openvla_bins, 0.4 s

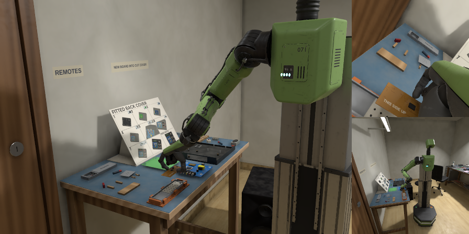R -12 212 1141, 3 98 22, -85 -9 51, 22, tips 17 21 107, 17 72 108, 6 45 63, -10 43 56. Base. Camera 534, -3 -98 -22

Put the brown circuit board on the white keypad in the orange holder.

128 142 131 128 128 128 18 129 129 127 128 128 128 128 128 128 128 128 128 128 128 128
